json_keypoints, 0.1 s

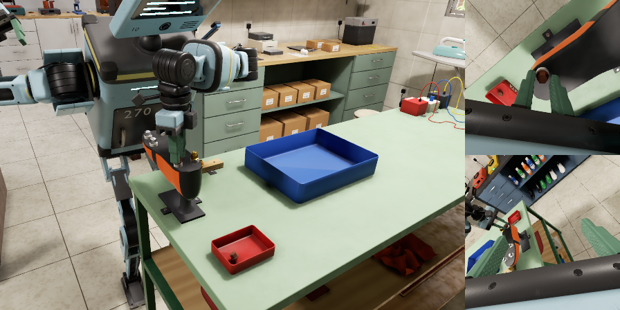R 202 -403 1181, 86 8 -51, -16 -90 -40, 110. L 541 -92 978, 1 0 -100, -66 75 0, 23. Base. Camera 1220 -382 1354, -75 49 -45, 53 85 4
{"right": {"points": [99.3, -412.5, 1242.8, 212.2, -344.4, 1207.5, 191.6, -461.6, 1155.1]}, "left": {"points": [540.0, -92.1, 1097.9, 526.6, -76.2, 977.8, 555.0, -108.2, 978.0]}, "base": [0.0, 0.0, 0.000]}

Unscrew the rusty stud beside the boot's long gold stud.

{"left": {"points": [539.2, -92.0, 1097.9, 534.9, -71.7, 977.8, 544.9, -113.2, 978.0]}, "base": [0.0, -0.1, 0.000]}
